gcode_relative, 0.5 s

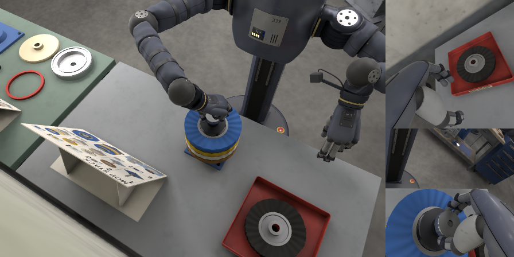R 477 -30 212, 0 -1 -100, -74 67 0, 43, tips 14 17 124, 24 75 125, 5 76 125, -10 43 56, -22 42 51. L 450 310 272, 0 0 -100, -98 -22 0, 57, tips 15 -11 124, 24 -82 125, 6 -83 126, -10 -40 66, -21 -40 59. Base. Camera 948 176 994, -44 -27 -86, -48 88 -3

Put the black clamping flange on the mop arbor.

T1 G91 G1 X0.4 Y-0.1 Z-0.2 A-0.1 B-0.1 C-54.3 S28.3
